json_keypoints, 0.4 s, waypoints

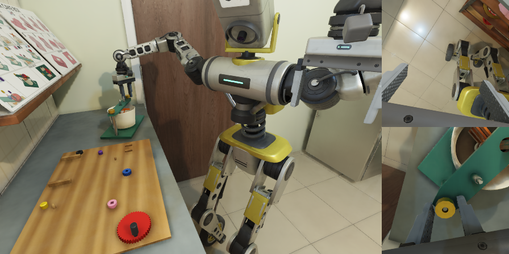R 194 -644 142, 1 0 -100, 98 22 1, 36. L 195 281 309, 0 0 -100, 0 -100 0, 110. Base. Camera 613 359 441, -59 -67 -44, -74 67 -3
{"right": {"points": [192.7, -644.9, 261.7, 166.4, -650.5, 141.5, 220.8, -638.4, 141.9]}, "left": {"points": [194.9, 280.8, 429.2, 194.9, 215.8, 309.2, 194.9, 345.8, 309.2]}, "base": [0.0, 0.0, 0.000]}

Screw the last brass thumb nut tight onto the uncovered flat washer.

{"right": {"points": [192.8, -644.2, 262.2, 167.3, -653.1, 142.0, 220.1, -635.3, 142.4]}, "left": {"points": [195.4, 280.2, 429.2, 195.4, 215.2, 309.2, 195.4, 345.2, 309.2]}}
